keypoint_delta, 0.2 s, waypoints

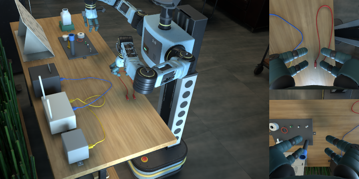R -207 823 1553, 0 100 0, 43 0 -90, 54, tips 19 -35 118, 19 35 118, -19 35 118, -19 -36 118. L -5 931 1250, -4 99 12, 96 0 28, 27, tips 19 22 109, 19 -22 109, -19 -22 109, -19 21 109. Base. Camera 1863, 4 64 77, 100 -7 0

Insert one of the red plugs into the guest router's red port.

R501499498498501505501501497t500500500i500500500m500500500r500500500 L501500498495500500504500502t500500500i500500500m500500500r500500500 B500544500
